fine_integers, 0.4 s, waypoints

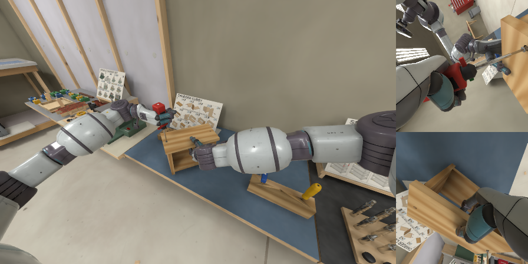R 715 230 968, 74 67 1, 2 0 -100, 11, tips 22 41 152, 39 72 155, 4 73 154. L 704 307 1133, 71 -70 -5, 69 71 -13, 0, tips 12 -56 140, 27 -38 131, 7 -44 97. Base. Head 18 37. Camera 201 27 1449, 76 25 -60, 31 -95 0
71479,22991,96751,-14664,6389,-6645,1135,2236,4055,15236,3910,7193,15452,433,7266,15392,70400,30680,113339,5307,15750,-6923,0,1213,-5596,14039,2735,-3812,13084,748,-4360,9702,0,0,0,3177,6448

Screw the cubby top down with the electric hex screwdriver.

71944,22839,96834,-14647,6388,-6707,0,2716,7607,13703,2917,4713,14250,562,6132,14878,70384,30491,113173,5341,15653,-7135,0,1744,-7491,13275,2675,-3460,12782,852,-3852,9263,19,5,-1,3173,6451
